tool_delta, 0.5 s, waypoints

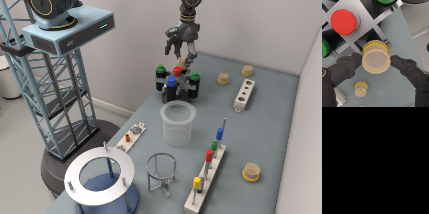R 101 571 1008, -4 100 0, -49 -2 87, 46, tips 0 -35 175, 30 94 176, 0 35 178, -30 94 176. Base. Camera 746, 0 65 76, 100 0 0

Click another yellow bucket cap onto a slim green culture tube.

R431485482500498515516t500491501i500529483m500507500r500529483 B500500500
